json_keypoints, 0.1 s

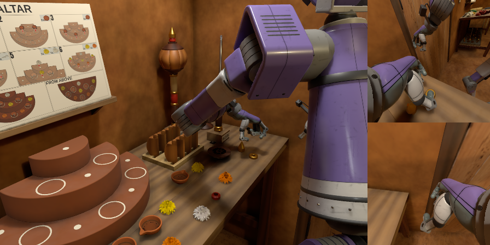R 435 -183 69, 34 22 -91, 54 -84 0, 30, tips 16 16 107, 16 78 108, 6 43 74, -10 40 66. L 403 53 80, -40 -8 -91, -13 99 -3, 30, tips 16 -16 107, 16 -78 107, 6 -44 74, -10 -40 66. Base. Camera -549 451 562, 92 -11 -37, -12 -99 -2
{"right": {"points": [394.7, -209.4, 178.6, 421.7, -161.7, 69.0, 449.0, -203.9, 68.9], "thumb": [16.4, 15.6, 107.2], "index": [15.8, 78.3, 107.7], "middle": [6.0, 43.3, 74.1], "ring": [-9.8, 40.2, 65.9]}, "left": {"points": [451.5, 62.3, 189.1, 400.0, 77.9, 79.0, 406.5, 28.3, 80.3], "thumb": [15.5, -15.9, 107.1], "index": [15.9, -78.2, 107.4], "middle": [6.4, -43.8, 74.4], "ring": [-9.7, -40.4, 66.1]}, "base": [0.0, 0.0, 0.000]}

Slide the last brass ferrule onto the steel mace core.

{"right": {"points": [394.7, -209.5, 178.6, 421.6, -161.6, 69.0, 449.0, -204.0, 68.8], "thumb": [15.8, 16.2, 107.3], "index": [15.7, 78.1, 107.7], "middle": [6.0, 43.5, 73.8], "ring": [-9.8, 40.2, 66.0]}, "left": {"points": [455.9, 56.3, 152.2, 405.3, 74.0, 42.0, 410.0, 24.4, 43.2], "thumb": [15.6, -15.5, 106.5], "index": [15.7, -78.2, 107.3], "middle": [6.4, -43.8, 74.5], "ring": [-9.7, -40.1, 66.7]}, "base": [-0.1, -0.2, 0.000]}
